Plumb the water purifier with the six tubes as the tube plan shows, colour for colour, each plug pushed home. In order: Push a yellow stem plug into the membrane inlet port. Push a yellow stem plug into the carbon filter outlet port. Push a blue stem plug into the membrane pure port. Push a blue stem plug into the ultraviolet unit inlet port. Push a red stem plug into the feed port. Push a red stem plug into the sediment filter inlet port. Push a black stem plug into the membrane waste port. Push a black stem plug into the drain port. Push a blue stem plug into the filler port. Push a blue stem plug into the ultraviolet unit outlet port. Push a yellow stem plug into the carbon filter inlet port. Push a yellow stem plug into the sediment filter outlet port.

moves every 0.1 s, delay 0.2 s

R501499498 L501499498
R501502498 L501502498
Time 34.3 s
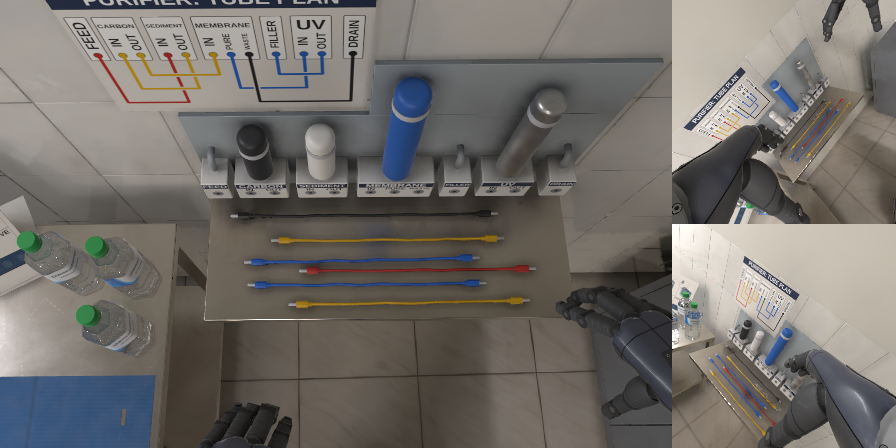C571 R569663270478597509467484593096t515488623i521606624m504606625r487607622l472604602e634672206 L481660239500600500471500404096t515512623i521394624m504394625r487393622l472396602e416661201

R501509498e500510500 L501509498e500509501
R501517498e500518500 L500517498e500518501
R501523499e500523500 L500522499e500523500
R500524499e500524500 L501524499e500524500
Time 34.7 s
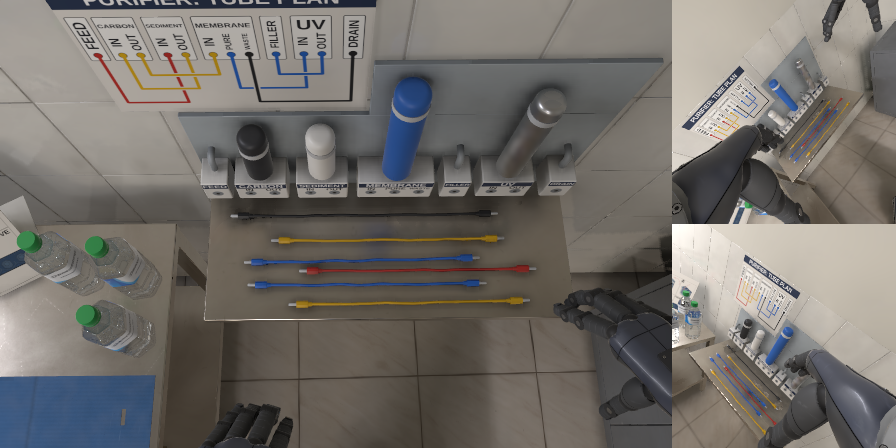C571 R569665270478597509467484593096t515488623i521606624m504606625r487607622l472604602e635673206 L481662239500600500471500404096t515512623i521394624m504394625r487393622l472396602e416662201

R500523498e500523500 L501523498e500523501
R501520498e500521500 L501520498e500520501
R501517498e500518500 L501517498e500518501
R501513498e499515501 L501513498e501515501
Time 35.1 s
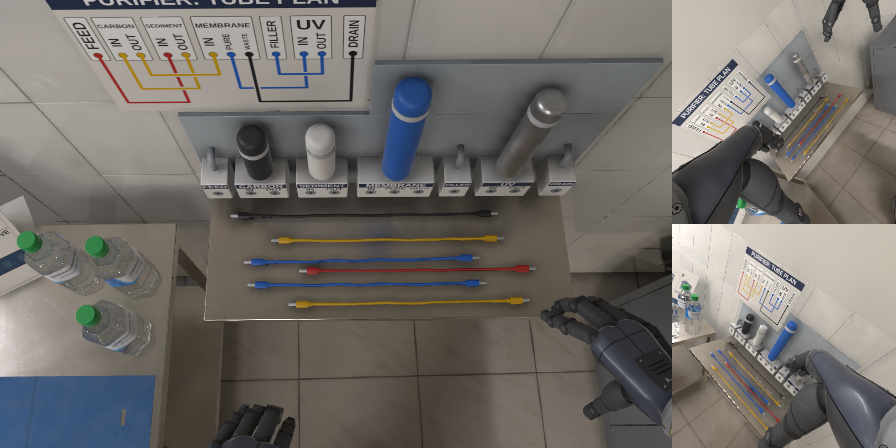C571 R569677270478597509467484593096t515488623i521606624m504606625r487607622l472604602e635684206 L481674239500600500471500404096t515512623i521394624m504394625r487393622l472396602e416673201

R501507498e498510501 L500507498e502509501
hold
L501499498
hold
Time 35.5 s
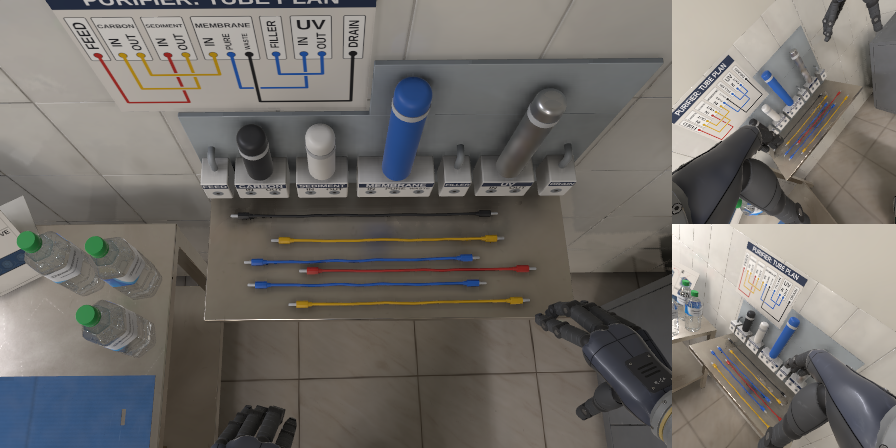C571 R569682270478597509467484593096t515488623i521606624m504606625r487607622l472604602e634690206 L481679239500600500471500404096t515512623i521394624m504394625r487393622l472396602e416679201

hold
hold
B504501504
B513503513
B524506524
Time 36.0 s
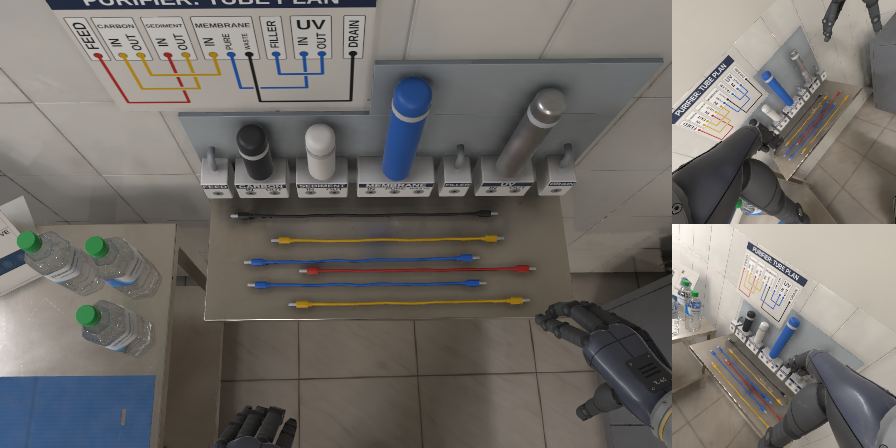C571 R569681270478597509467484593096t515488623i521606624m504606625r487607622l472604602e634690206 L481679239500600500471500404096t515512623i521394624m504394625r487393622l472396602e416679201

B533510533
B541512541
B547514546
B549514549
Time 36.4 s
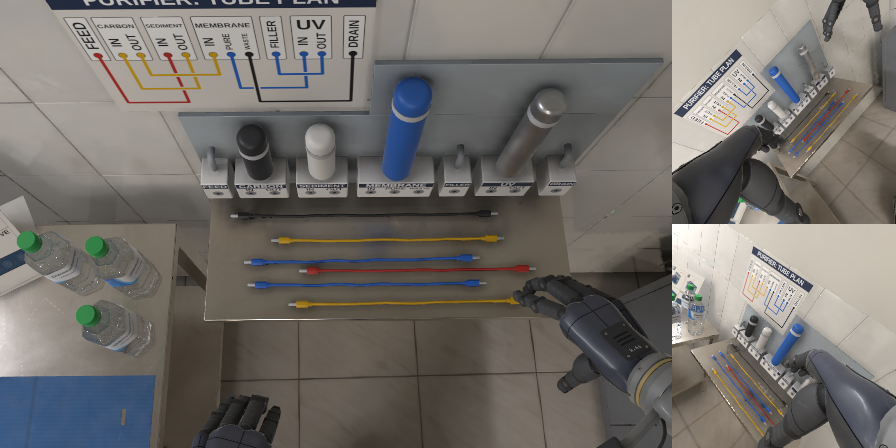C571 R561681280478597508461483590096t515488623i521606624m504606625r487607622l472604602e630690223 L476678243500600500477500403096t515512623i521394624m504394625r487393622l472396602e413679203

B547514548
B543513544
B537511538
B529508529
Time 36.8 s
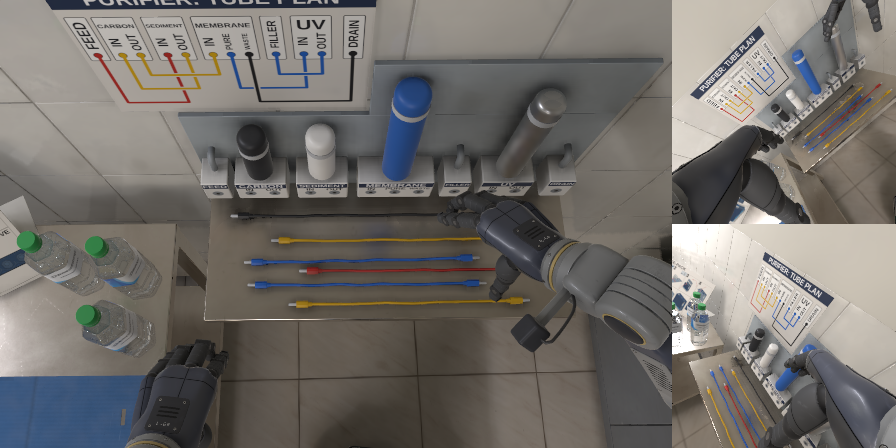C571 R540682307477597504448484584096t515488623i521606624m504606625r487607622l472604602e618690258 L461679258500600499491499400096t515512623i521394624m504394625r487393622l472396602e406679207

B518505519
B507502508
hold
hold
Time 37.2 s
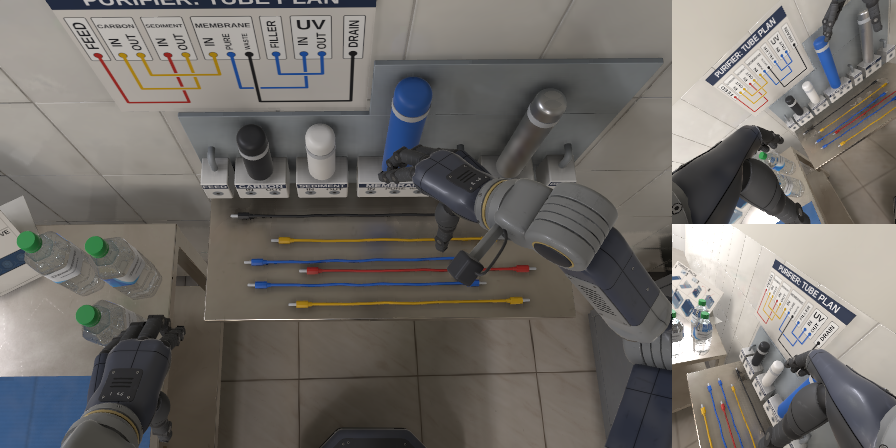C571 R525682320477597502440484579096t515488623i521606624m504606625r487607622l472604602e607690279 L450679265501600500500500400096t515512623i521394624m504394625r487393622l472396602e400679208

hold
hold
hold
hold
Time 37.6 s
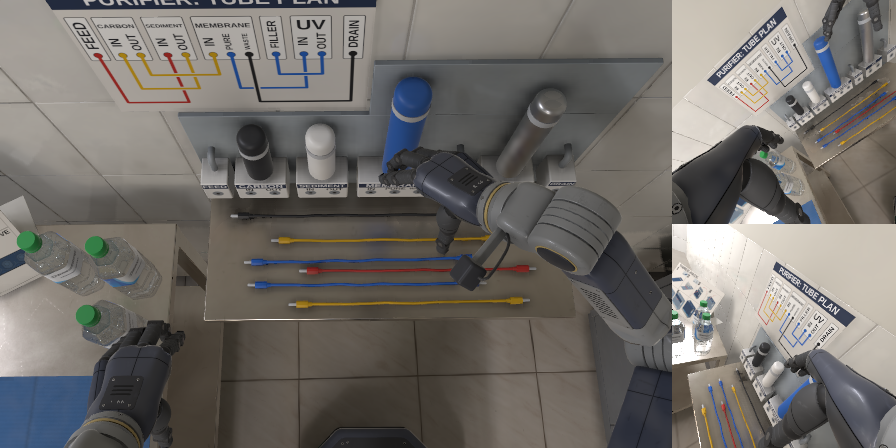C571 R526681318476597503440483578096t515488623i521606624m504606625r487607622l472604602e607690279 L451678263500600500501500400096t515512623i521394624m504394625r487393622l472396602e400679208

hold
hold
hold
hold
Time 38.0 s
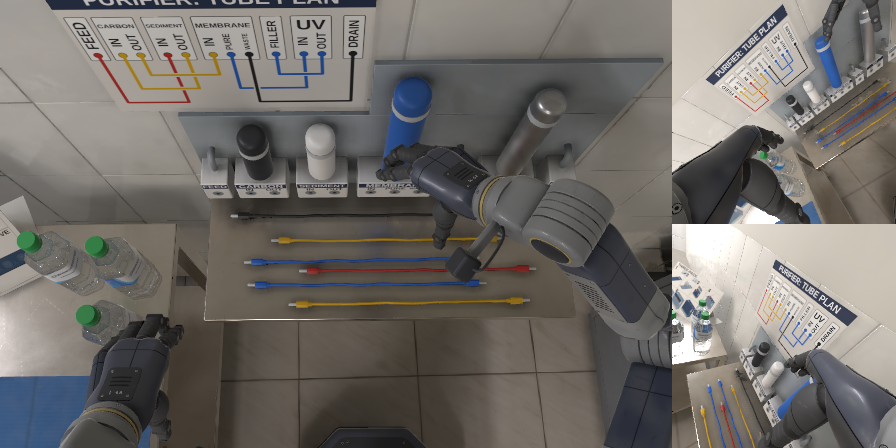C571 R525682320477597502440484579096t515488623i521606624m504606625r487607622l472604602e607690279 L451679264500600500501500400096t515512623i521394624m504394625r487393622l472396602e400679209

Li499500500m500507500r500502500
Li497500500m500533494r500520501l501508504
Li495500500m501556473r501552487l503537506
Li495500500m502552456r502563458l507561486
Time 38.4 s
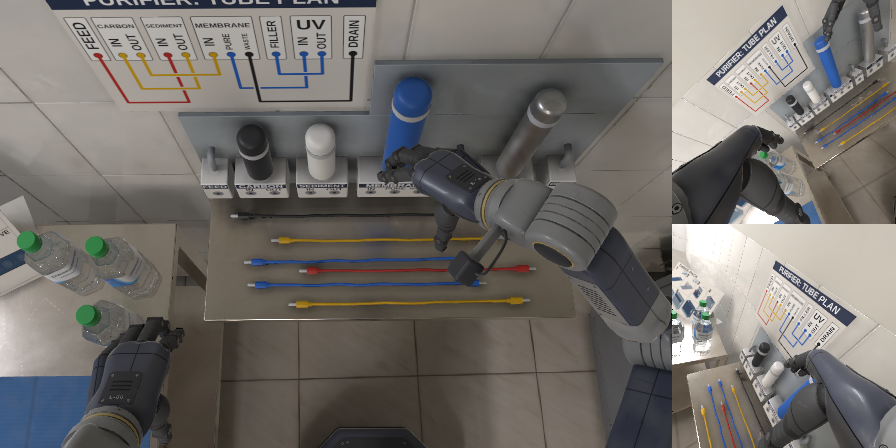C571 R525681320477597502440484579096t515488623i521606624m504606625r487607622l472604602e607690279 L451679264500600500501500400096t515512623i521394624m504395625r487393622l472396602e400679208

Lm502530460r502544447l507556457
Lm501509477r502516459l505528452
Lm501502492r501502485l501504470
Lm500500494r500500498l500499493
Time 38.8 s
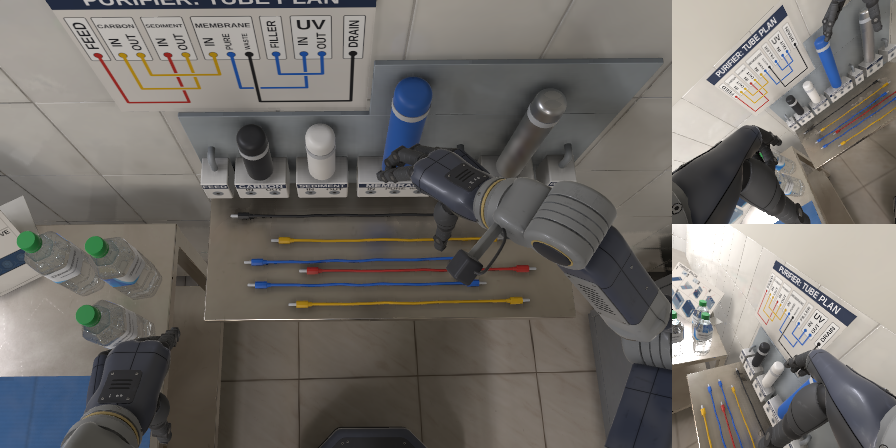C571 R525682320477597502440484579096t515488623i521606624m504606625r487607622l472604602e607690279 L451679264500600500501500400072t515512623i516395624m506455586r489459585l478457591e400679208

Lr500500498l500500498
Ri499500500m500493500r500499500 Lr500499497
Ri497500500m500467494r500480501l501492504
Ri495500500m501444473r501448487l503463506 Lr500500498l500500499
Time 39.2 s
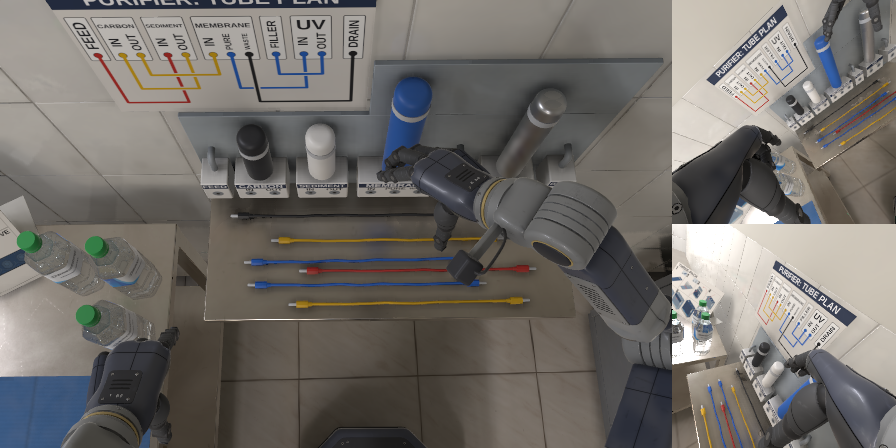C571 R525682320477597502440484579096t515488623i521606624m504606625r487607622l472604602e607690279 L451679264500600500501500400072t515512623i515395624m506456575r490460570l479461562e400679208

Ri495500500m502448456r502437457l507439486
Rm501470460r502456447l507444457
Rr502484459l505472452
Rr501498486l501496470
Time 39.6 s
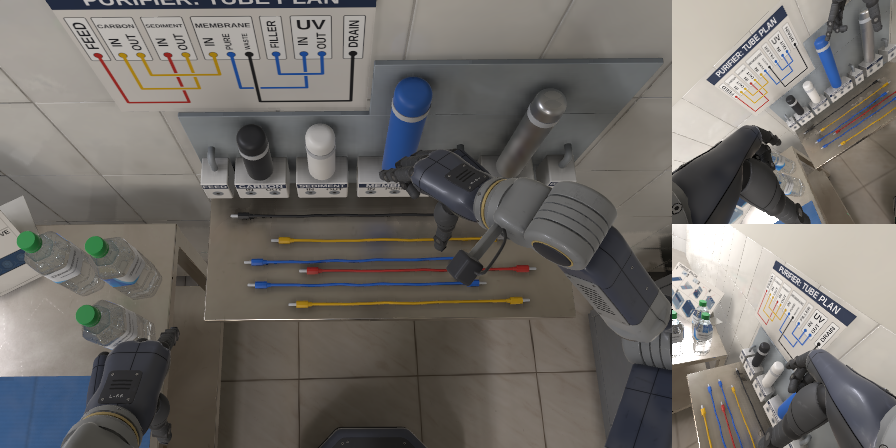C571 R525682320477597502440484579080t515488623i517605624m505561611r488570618l473582609e607690279 L451679264500600500501500400072t515512623i515395624m506456574r490460567l479461560e400679208

Rm501500494r500500498l500501493
Rr500500498l500500498
Rr500501496
hold
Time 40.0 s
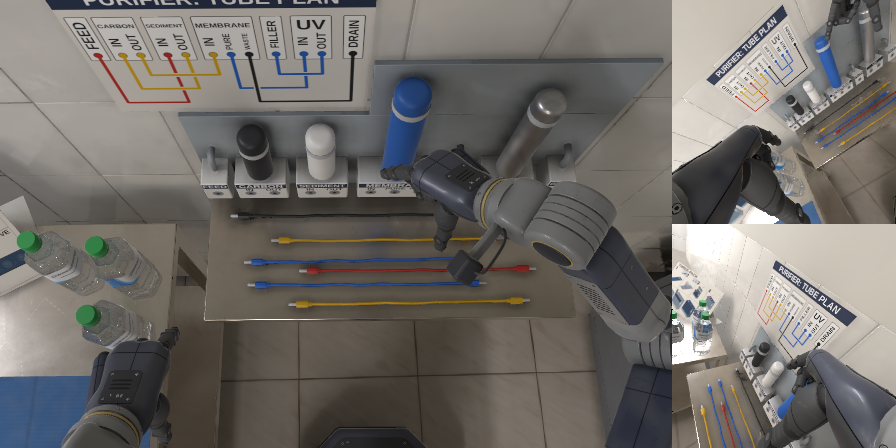C571 R525682320477597502440484579072t515488623i515605624m506544578r490540570l479539561e607690279 L451679264500600500501500400072t515512623i515395624m506456574r490460566l478461560e400679208

Rl500500499
hold
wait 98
R508507500502497502500t500507502i500487502 L499502492505502500500t500493502i500513502e500508486
R517517502503493504500t500512502i500483502 L496506485510505501500t500488502i500517502e499522472
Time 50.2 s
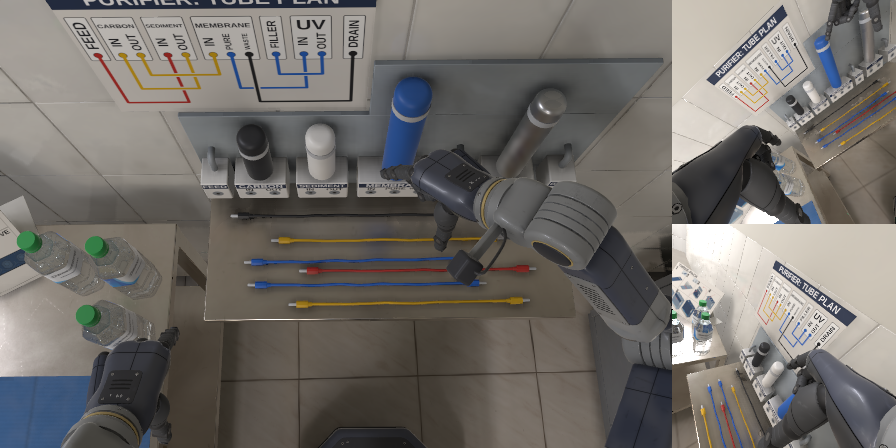C571 R525682320477597502440484579072t515488623i515605624m507544574r490541566l479539560e607690279 L451679264500600500501500400072t515512623i515395624m506456574r490460566l478461560e400679208

R524525503505491505500t500511501i500484501 L494509481513506502500t500489501i500516501e499536474
R527530505507490506500t500511500i500489500 L494512480515508502500t500489500i500511500e501551482
R527533507508490506500t500509500i500489500 L493515483516509502500t500491500i500509500e505561487
R525535509508491505500t500510500i500495500 L493518487516509503500t500490500i500505500e510566499
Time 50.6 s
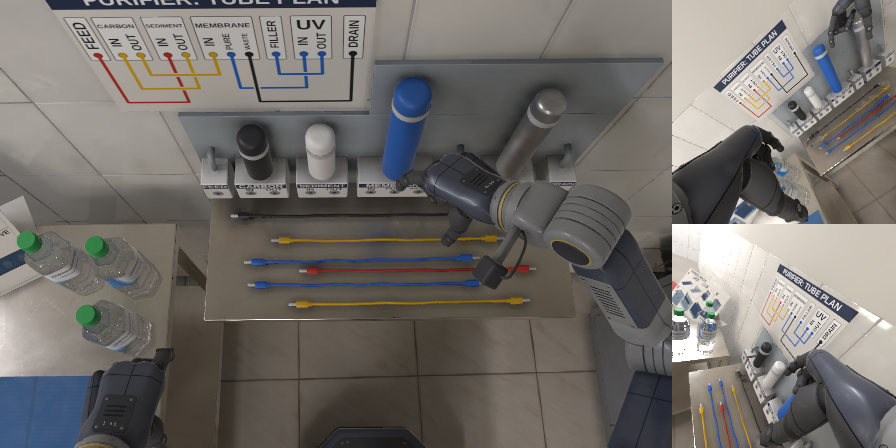C571 R531688321472596504435477572054t515498625i515590626m507544574r490541566l479539560e612700276 L449681259499599512495512401054t515502625i515410626m506456574r490460566l478461560e400688200

R522536510509493504500t500511500i500496500 L493521493515508504500t499500500i500501500e516567507
R520537510510495504500t500509500i500497500 L493526500514508505500t500491500i500510499m500500499r500500499l500500499
R518537511512497502500i500489499m500500499r500500499l500500499 L494531510514509506500t500500499i500501500m500501500r500499500l501500500
R516537511513499501500t500500499i500498500m500499500r500499500l501500500 L496534520513508507500t500498500r500500501
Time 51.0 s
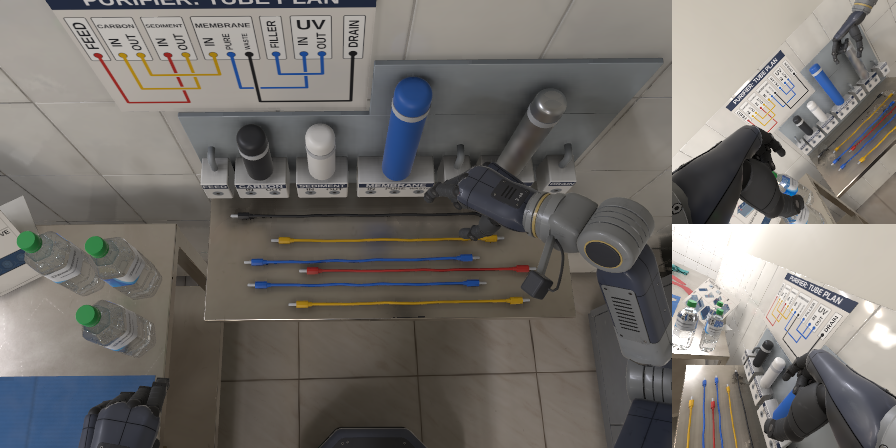C571 R541703326463592512428464559038t515509625i515581626m507544574r490541566l479539560e618720266 L445689255498593537481536409040t515492625i515418626m506456574r490460566l478461560e404717198

R514538511514501499500t500504499i500495499 L498535528510506507500t500501499i500497500m500500501r500500501
R513539511515503498500t500501499i500504500m500500501r500500501 L499533533508505508500t500497500i500498500
R512539511515504497500t500501500e494530471 L499531536506504508500
R513538510515504496500 L500530538504503508500i500499500
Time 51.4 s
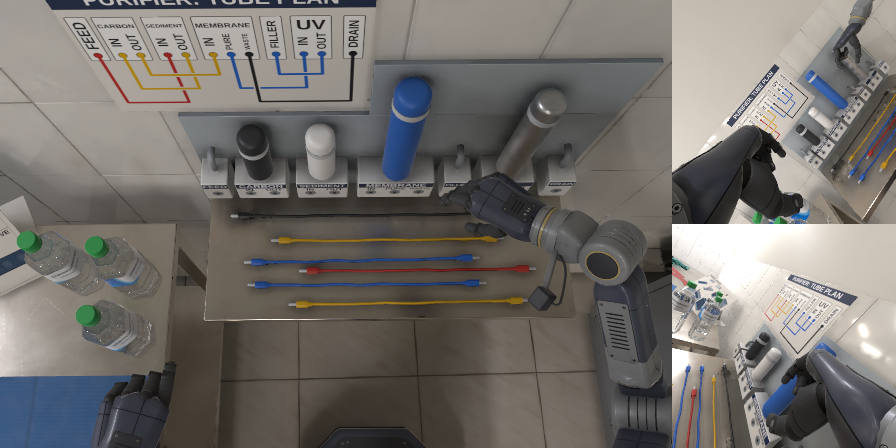C571 R548720332461588529428452550030t515514624i515575625m507543574r490540566l479539560e618737255 L443703264495584554467549420038t515491625i515420625m506457574r490460567l479461560e424747205

R513538509514504495500 L501530539503502507500
R513538508513505494500 L501529539503501507500
R514538508513507493500 L501528540503501507500
R515539508512507493500 L501528540503501507500
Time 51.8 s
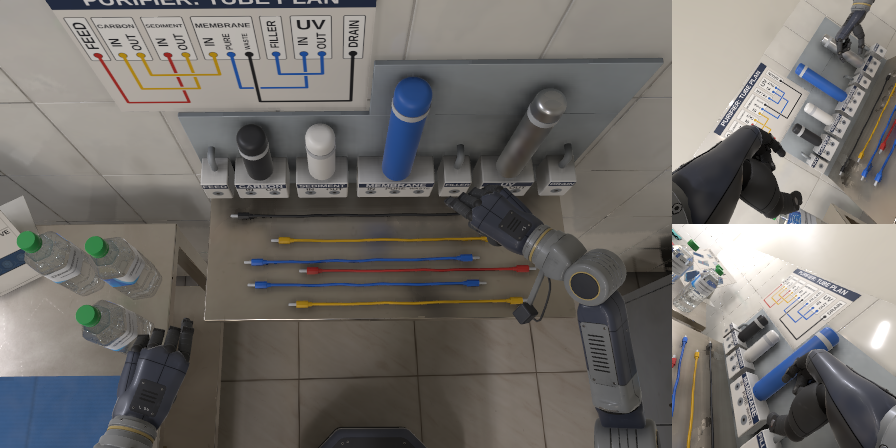C571 R554737337468581550428445542030t515515624i515578625m507544575r490540566l479539560e614750242 L442717281489580560457550425035t515488624i515419625m506456575r490460567l479461560e444760210

R516538507510508492500 L501528540502501507500
R517537506508510491500 L501528541502501507500
R515536505506511491500 L500529541502500506500
R515533505504513492500 L500530540502500506500e503500500
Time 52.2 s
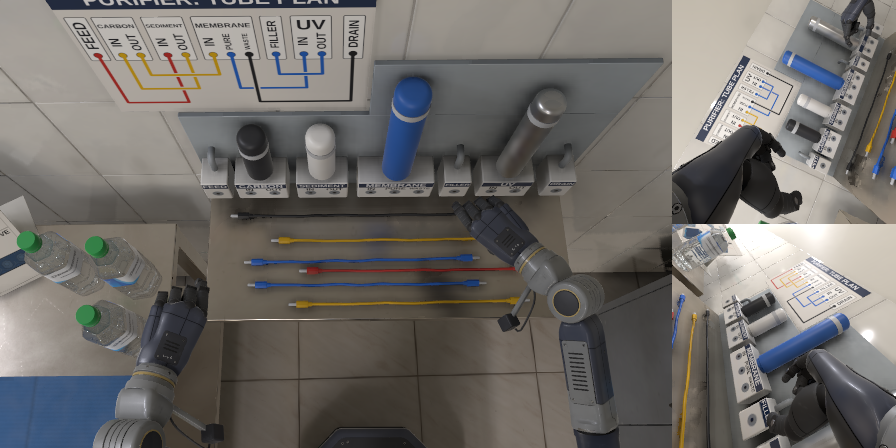C571 R561754342483573566426446541030t515515624i515578625m507544575r490540566l479539560e606758230 L443729299482576562451548427035t515488624i515419625m506456575r490460567l479461560e456764211

R514529505502514493500 L500530539503500507500
R512526505500514493500 L500531539503500507500
R510523504499514493500 L501533538503500506500
R509520504499515494500 L500534537503499507500
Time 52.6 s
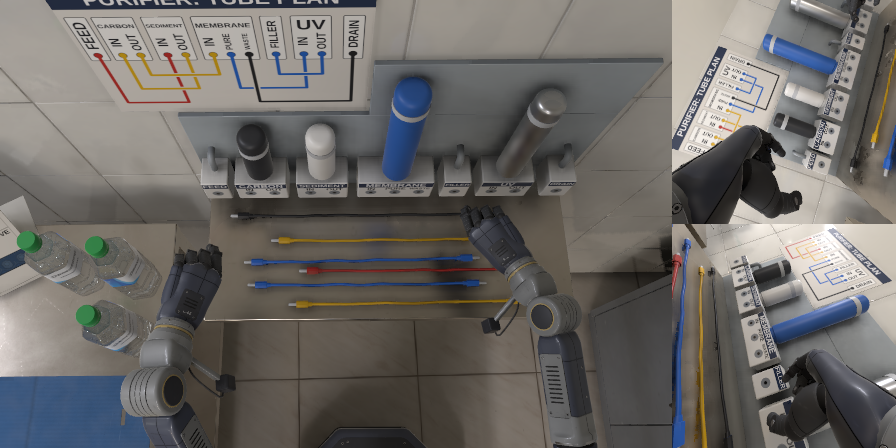C571 R568768345505570572429452551030t515515624i515578625m507544575r490540566l479539560e599763223 L442742317475573564446545429035t515488624i515419625m506456575r490460567l479461560e458765212

R507517504498515495500 L500536534503498507500
R506515503497515495500 L500538531502497507500
R505513503497515495500 L502541528501494507500
R505512503497515496500 L504541524500490507500
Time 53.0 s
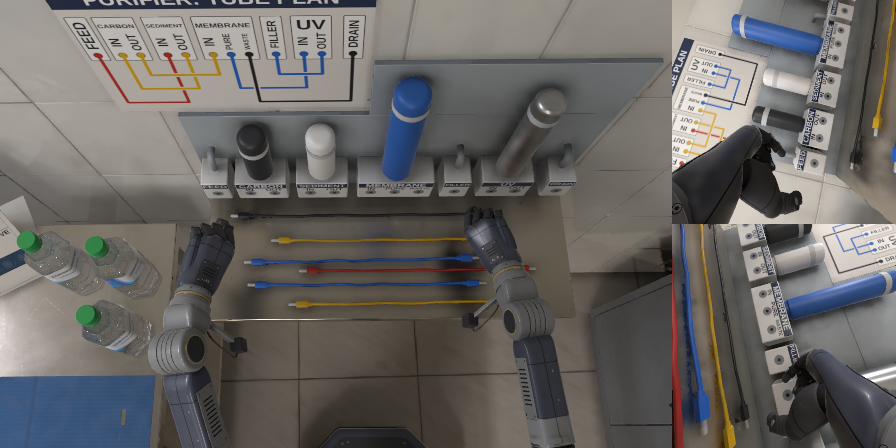C571 R573778347526570567438459567030t515515624i515578625m507544575r490540566l479539560e591764222 L442758334468568566442541430035t515488624i515419625m506456575r490460567l479461560e457764214

R505509503497515496500 L507535517498487506500
R504508503497514497500 L509528511497486504500e520503512
R503508503497514497500 L510523508495485503500e523502514
R503507503497515497500 L511520506494483503500
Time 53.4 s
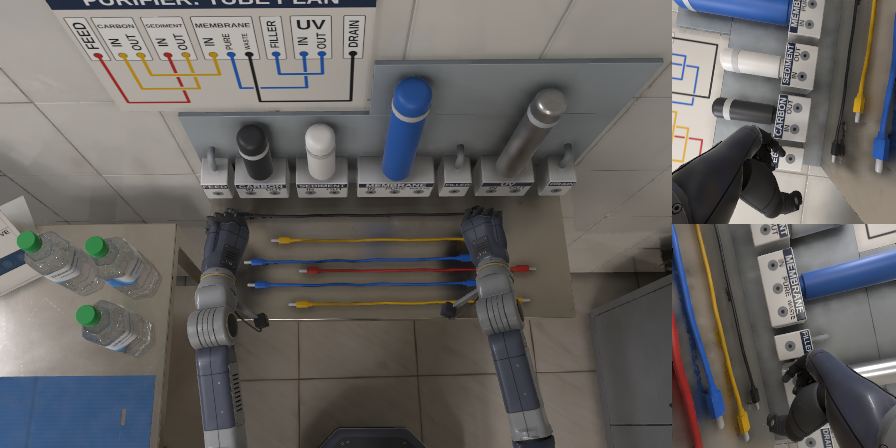C571 R575784349544571555452467581030t515515624i515578625m507544575r490540566l479539560e586765225 L443775344453565559448534422035t515488624i515419625m506456575r490460567l479461560e460765218

R501506503497515497500 L511516507493482503500
R501506504497516497500 L510513508493482502500
R501506504497515497500 L510511507493483502500
R500505503497514497500 L510510507493484503500
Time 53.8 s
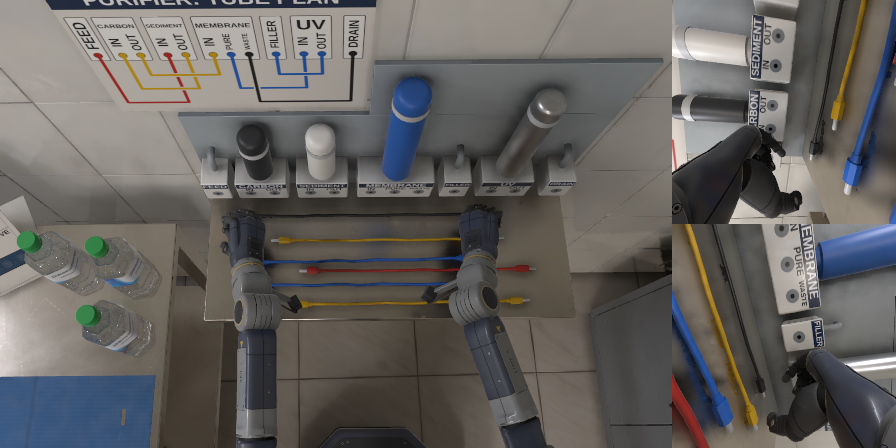C571 R577787350557571540470473591030t515515624i515578625m507544575r490540566l479539560e583763232 L448785346437567540467524409035t515488624i515419625m506456575r490460567l479461560e468765225

R500504502497512498500 L509507506494486502500
R500502501498509498500 L507504504496489501500
R500501500499505499500 L504502501497494501500
hold
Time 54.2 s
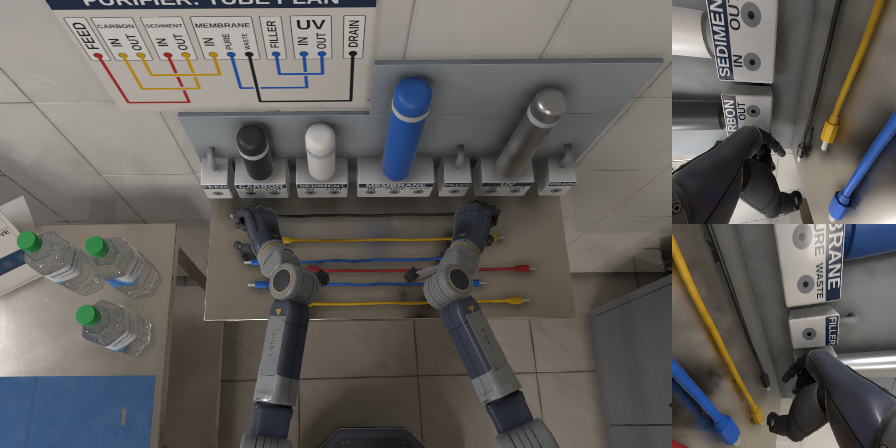C571 R577790351567570524489478597030t515515624i515578625m507544575r490540566l479539560e579759242 L451790348428568517490513401035t515488624i515419625m506456575r490460567l479461560e471761237

hold
hold
hold
hold
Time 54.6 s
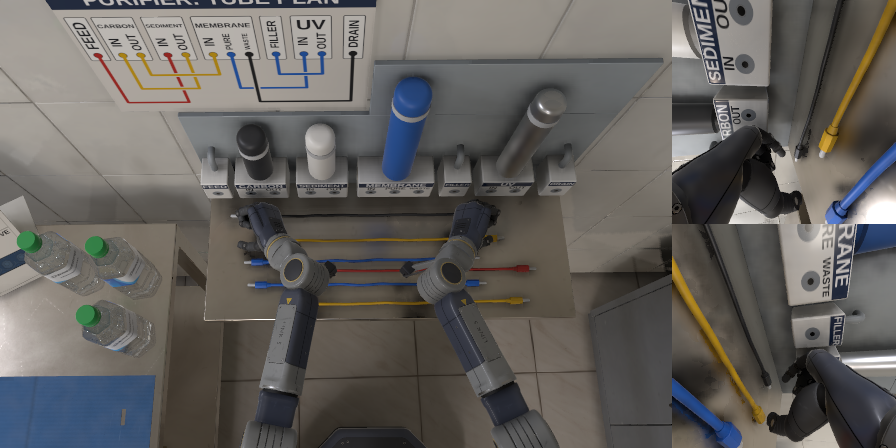C571 R577790351569570520493479597030t515515624i515578625m507544575r490540566l479539560e578758244 L452791349427568511495510401035t515488624i515419625m506456575r490460567l479461560e472759240

R500499499 L500499499
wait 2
R496503501501500500500 L500504502
R492507504 L500509505501499500500
R492508506501500500500 L500509507
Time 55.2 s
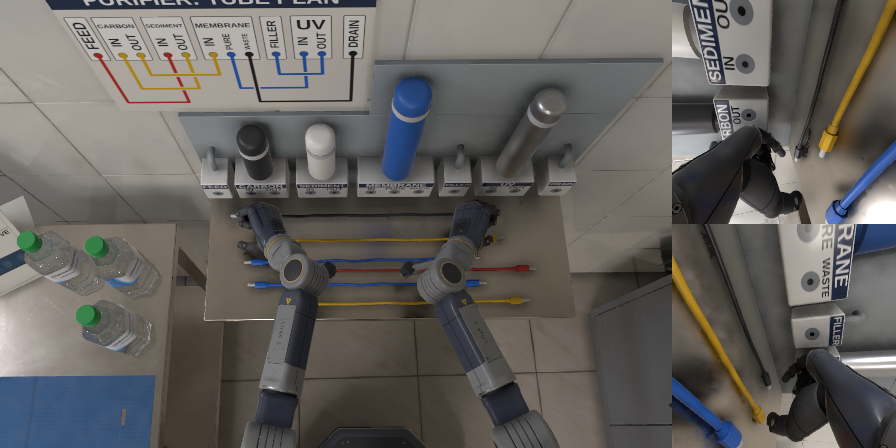C571 R577790351569570520493479598030t515515624i515578625m507544575r490540566l479539560e578758244 L452791349427568511495510401035t515488624i515419625m506456575r490460567l479461560e472759240

R495507505 L500506508
R498506504 L500505506
R501505504 L501505503
R503504503 L501504500499500500500
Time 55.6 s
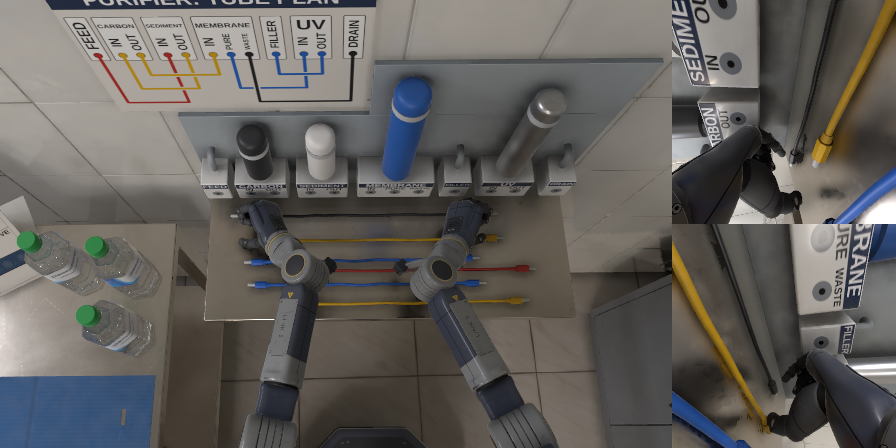C571 R574794354569569521493478597031t515515624i515578625m507544575r490540566l479539560e576756247 L452794352427567511496511401035t515488624i515419625m506456575r490460567l479461560e472758243

R504504502499501500500 L500503499498499501500
R506504500497501499500 L500503499498497501500
R508504499496500498500t504500501 L501502499498496501500t500496500i500504500
R508505497494500497500t504500501 L501501498498496502500t500488500i500512500
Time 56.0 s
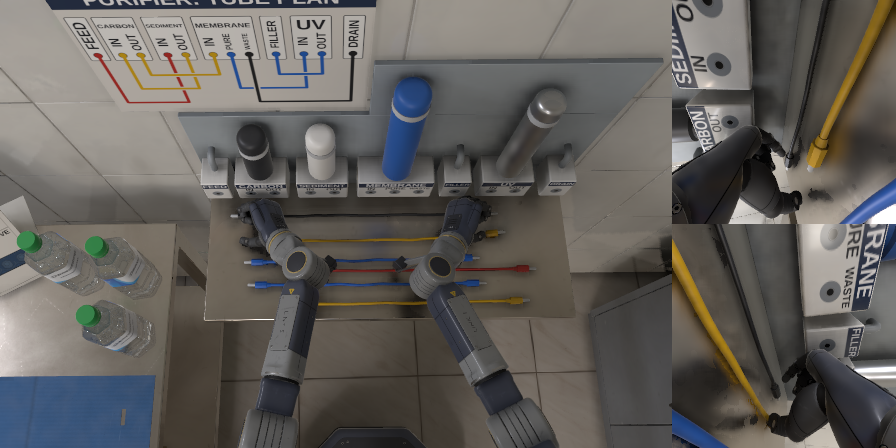C571 R575795355569569520493478597030t513516624i515577625m507544575r490540566l479539560e575755249 L452797353427567509496509401035t515488624i515419625m506456575r490460567l479461560e472757245

R506505496492501497500 L501501497499496502500i499500500
R504505496492503497500t505498501 L501500497500495501500t500489500i500497500
R503505496494505497500t503502500i500496500 L500499497500495500500t501500500i500504500r500500499
R502504495497506498500t502510500i500489500 L500499497500495500500t501493498i501517498m500500498r500500498l500499499
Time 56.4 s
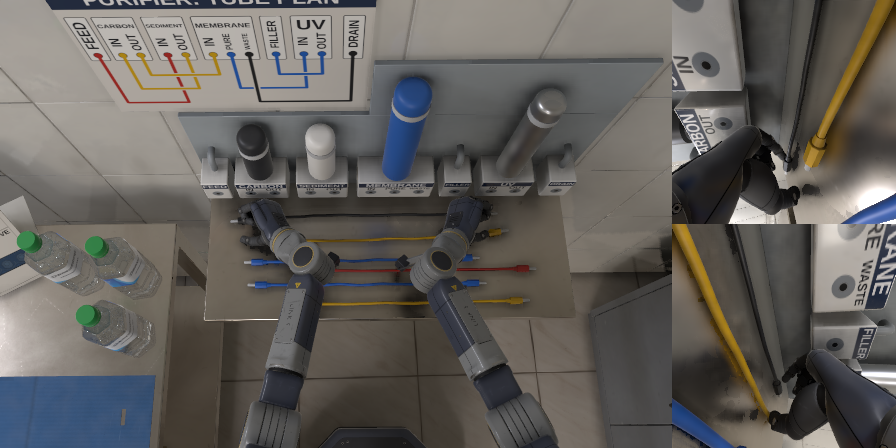C571 R576796355572568514493487599027t513519624i515578625m507544575r490540566l479539560e575754251 L452798352425566503502507400023t514479625i515426626m506456575r490460567l479461560e473755248

R502504494498507499500i500492500 L501499497500495500500t502484495i503527494m500500497r500500497l500500497
R501504494499508500500t503506499i501494499m500500499r500500499l500500499 L501499497500495500500t503474491i504530490m500500497r500500497
R502503494500508500500t503507499i501493499m500500497r500500498l500501498 L500499498500496500500t502478493i503522492m500500497r500500497l501500497
R502503495500507500500i501493499r500500497l500500498 L500501499500497500500m500500497r500500497l501499497
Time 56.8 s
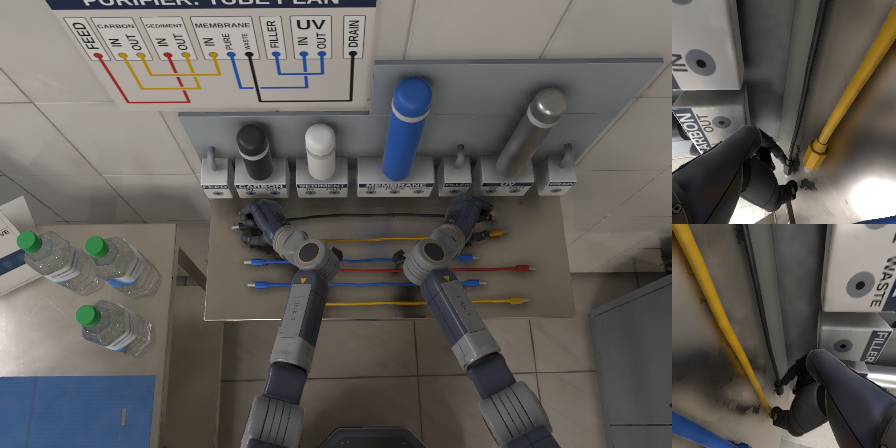C571 R577797354575566504501493600017t512525624i515571625m507544575r490540566l479539560e572750255 L452798351425566497510507401009t515471623i516437624m506456573r490460565l479461559e475754250

R501503495499506500500m500500497l500501498 L500501499500498500500t502483494i503516494m500500497r500500497
R500503497499504501500t503503499i501495499r500501498 L500502499t503484494i503516494m500500497r500500497l500500498
R500503499t503503500i501495500 L500502500t503488496i502512496m500500497r500500497l500500498
Rt503503500i500496500m500500499l500500499 Lt503494499i501507498m500500497l500500498
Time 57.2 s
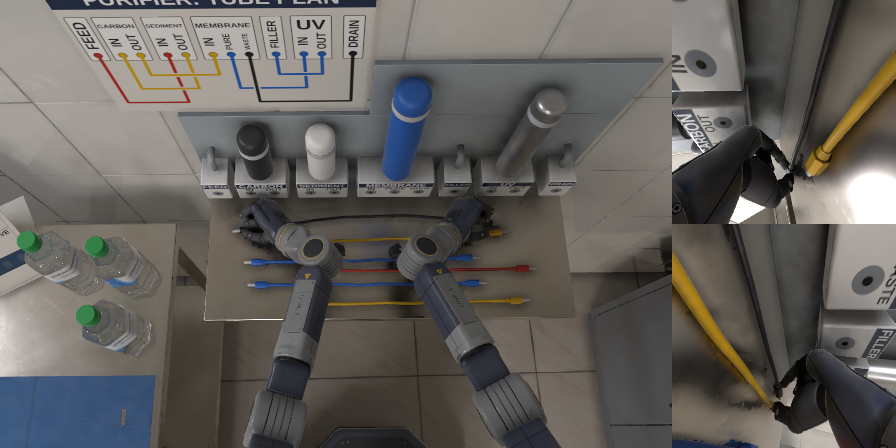C571 R577797352576565496511493599009t513532623i515567625m507544572r490540564l479539558e569747258 L452797351425566494514508401000t514464622i516444623m506456569r490460561l479460555e476753252

R500502499t503504499i500495499r500500499 Lt503498500i500504499m500500497r500499497l500499498
Rt504507499i501493498m500500498r500500498l500500498 Lt504496500i501505499m500500497
Rt504508498i501493498m500500498 Lt504486496i502513495m500499498r499498499
R501502499500500500500t504509498i501493498 Lt505479492i504519491l500499500
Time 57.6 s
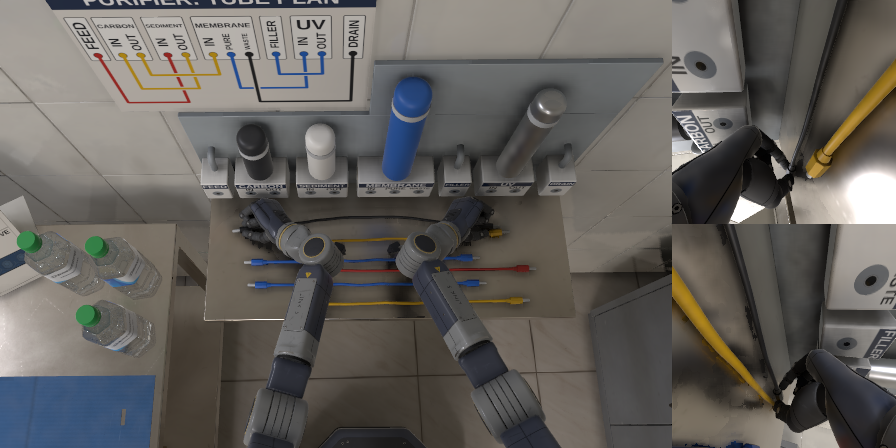C571 R577797352575566495513493599006t512533623i516563625m507544570r490541563l479540557e568746259 L452797351425566494515508401000t514465622i516443623m506456566r490460559l479460553e476752253

Rt504506499i500495499r500501499 Lt505479491r499498499l500499499
Rt504502500i500499500 Lt505477491i504521490
Rt504503500m500500501r500500501l501500501 Lm500500499
hold
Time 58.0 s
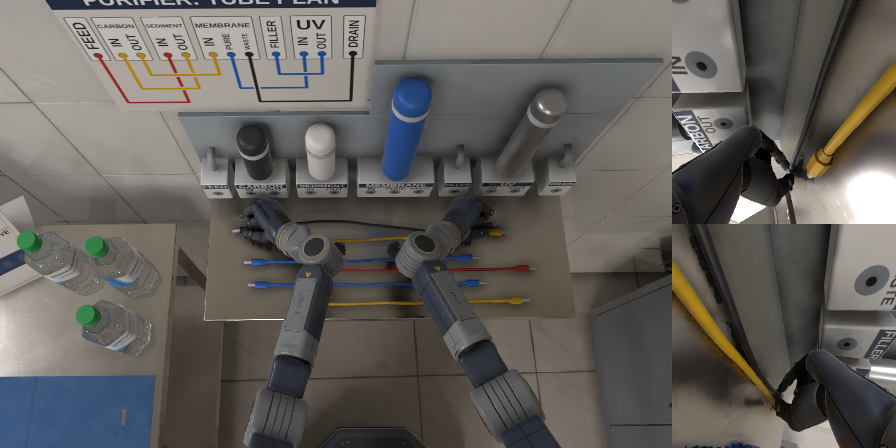C571 R577797352575566495513493599001t512535623i516559624m507544568r490541561l478540555e568746259 L452797351425566494515508401000t514464622i516444623m507455564r490458557l478459552e476752253

Ri500498500 Li504522490
R501503498t504505499i500497499
Rt504506499i501495499 L500500500500500500500
Rt503504499i500497499
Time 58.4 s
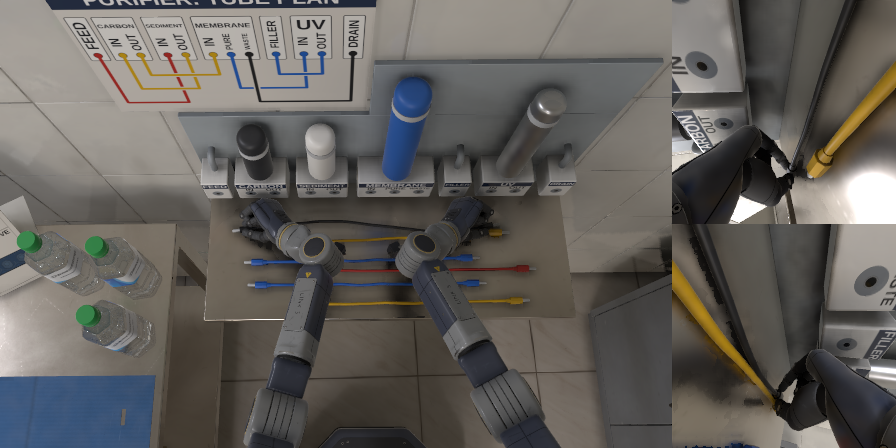C571 R577797352575566495512493599002t512535623i516560624m507544569r490541562l479540556e568746259 L452797351425566494515508401000t514463623i517444624m507455563r490457556l478458551e476752253

Ri500498500
Rt504504499 L500500499
Rm499500501 L500499499
Lt506478491
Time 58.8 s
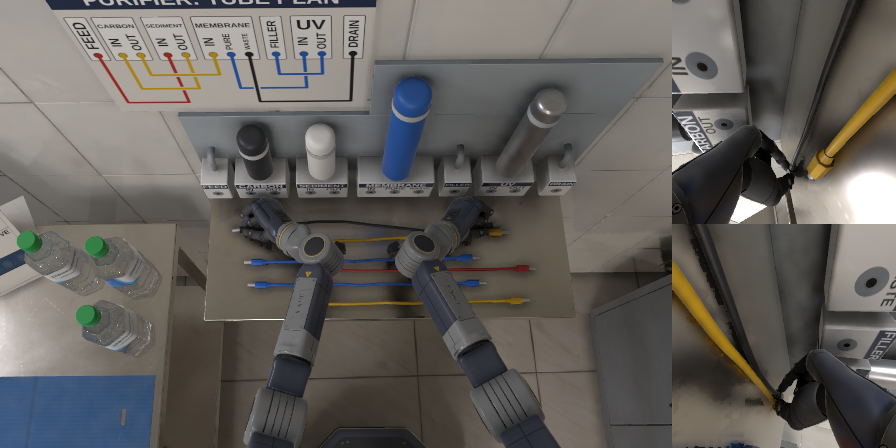C571 R577797352575565495512493599001t512535623i516560624m507544569r490541562l479540556e568746259 L452797351425566494515508401000t514464623i516444624m507455563r490457556l478458551e476752253

hold
Rt504505499i500496499
Lt506479491i504520490
Rt504503500i500498500 L500501499t503489496i502510496
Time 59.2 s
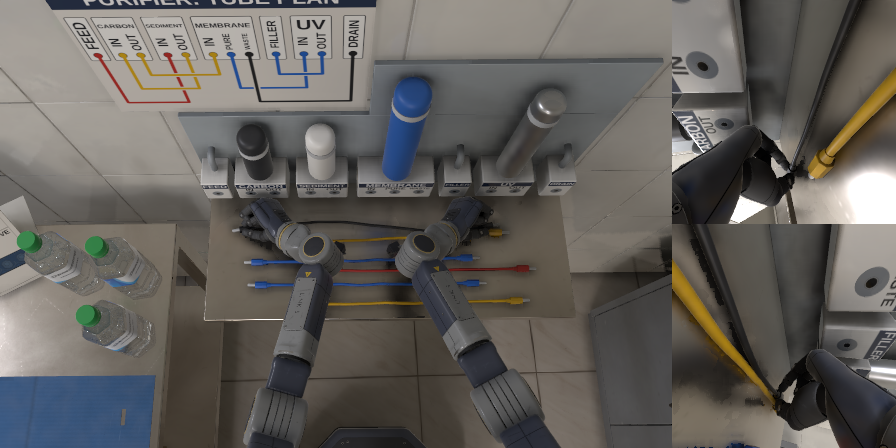C571 R577797352575565495512493599001t512535623i516560624m506543570r490541562l479540556e568746259 L452797351425566494515508401000t515464623i516445624m507455563r490457556l478458551e476752253

R502502497t504496501i500504501m500500502r500500502l500500502 L499504498t499500500i500499500
Rt503489501i499510501r500499503 L499505498499500500500t500502500i500498500
R501502497t503487501i499511501m500500502r500499503 Lt501503500i500498500
R501502496t503486501i499509500m500500502l500500502 L499504498i500499500
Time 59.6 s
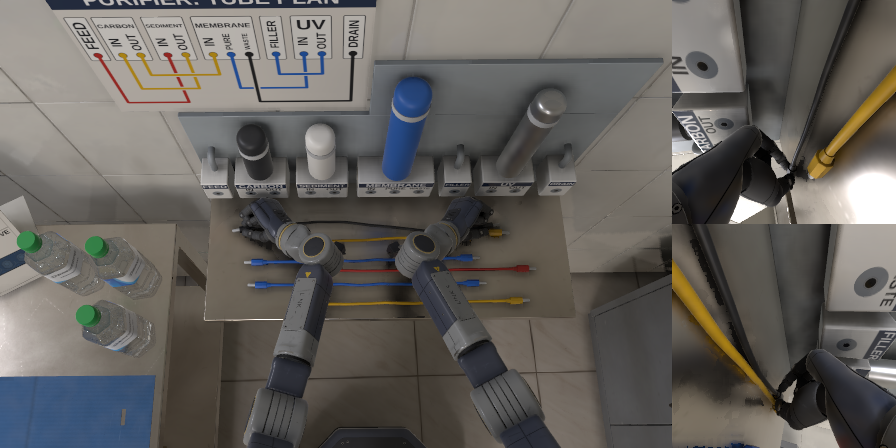C571 R577797352575565495512493599001t512535623i516560625m506543570r490541562l479540556e568746259 L452797351425565494515508401000t515464623i516444624m507455563r490457556l478458551e476752253

R501501495t505488501i500504500m500500502r499500502
R501501494t506490501i500501500m500500502 Lt501500500
R501501494t506493501r500500501l500499501 L500500498
R501501495 Lt502501500
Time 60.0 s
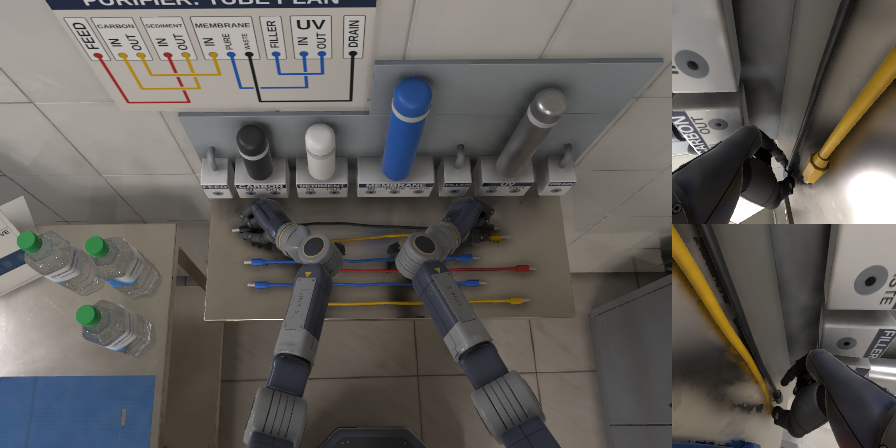C571 R577797352575565495512493599019t512524624i515571625m506543573r490540565l479540559e569747258 L452798351425565493515507401005t514468623i516440624m507455563r490457556l478458551e476752253

R501500496t502500501 Li500500499
R501500496t502501501 L500499498
R501498496t501500500i500498500
R501495496t500506500i500494500 Li499501500
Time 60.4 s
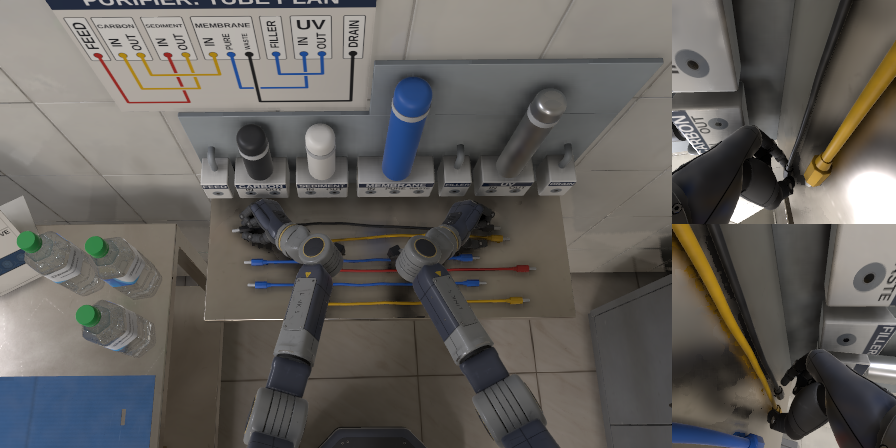C571 R577797350575566495512493599024t516518624i515572626m506543574r490540566l479539560e569748257 L452798351425565493515507401005t514468623i516440624m507455563r490457556l478458551e476752253

R500491498 L500499498t502500501i500498501m500501511r500502509l501503508
R500490501t499506500i500495500 Lt502495500i501504500m500501509r500502507l501502506
R501492504t499506500 Lt502490498i502509497m500500504r500501503l500501503
R501495504t499505499i500494499r500500499l500500499 L500499499t502492498i501508498m500500497r500500497l500499498
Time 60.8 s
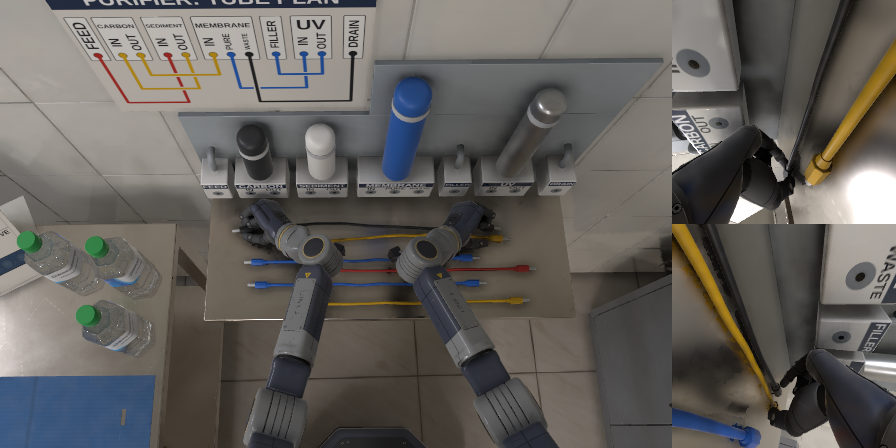C571 R577796349575566495512494599020t516521625i515569626m506543574r490540566l479539560e570749256 L452798351425565493515507401005t514468622i516440624m507456563r490457556l478458551e476752252

R501497502t500511497i501488497m500500498r500500497l500500498 Lt501496499i500503499m500500497
Rt500501500i499500500m500500501r499500500l501500500 Lt501500501i499499501m500500497r500499497l501499498
Rm500500501r500500501l500500501 Lm500499499r500499499
Ri499507501 Lr500499500
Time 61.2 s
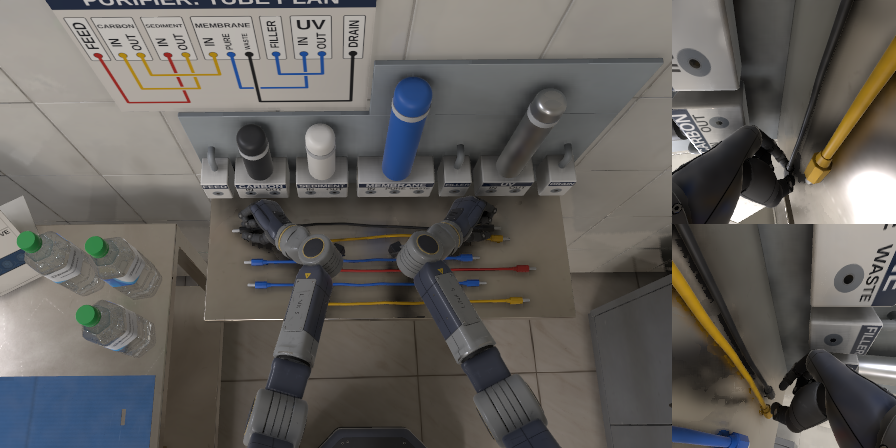C571 R577793351575566495513494599007t515530624i516561625m506543574r490540565l478539559e569748257 L452798351425565493515507401002t515466623i516441624m507457568r490459560l478460555e476752252

Li500502500m500500502r500500502l500500501
R500500499500499500500i500501500 Li500501500l500501502
R500500499500495500500 L500499499500500499500m500501503r500501503l500501503
R501501499499491500500 L501499499499500499500m500500503
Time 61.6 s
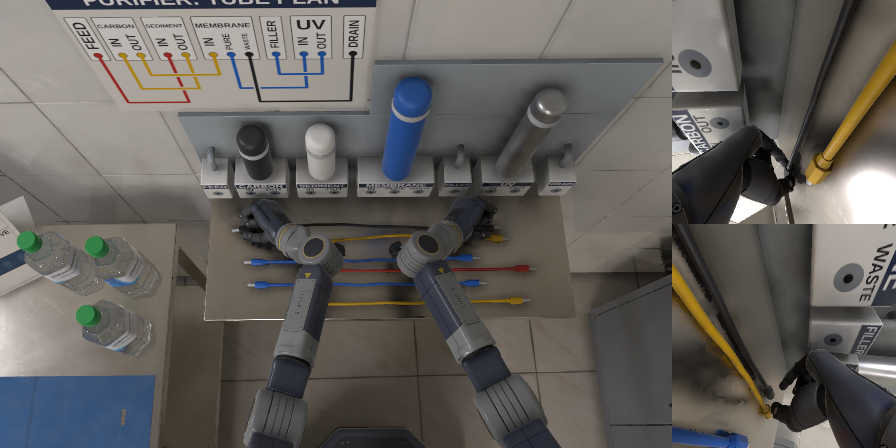C571 R578793351575566495513494599009t515529625i515564625m506543575r490540566l478539560e570748257 L452798351425565493515507401004t514466624i516439625m507456567r490458559l479459554e476752252

R502502499499489500500 L501498499t501500500r500501502
R502502500499490500500 L501498499499501500500m499500502r500500502l501500501
R501505500 L502498499l501500501
R501508501500498500500 Lm500500501
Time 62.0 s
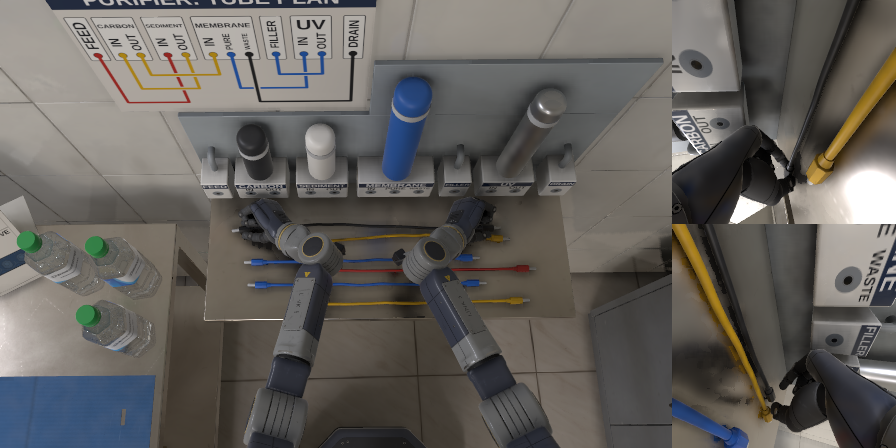C571 R578794352575566503501495600010t515529625i515564625m506543575r490540566l478539560e573752253 L452798351425566492515505401004t515466624i516439625m507456571r490459562l478460557e476752253

R500508502 L501499500m500500501l500500501
R500505501
R500502500 Lm500500501
Lr500501501
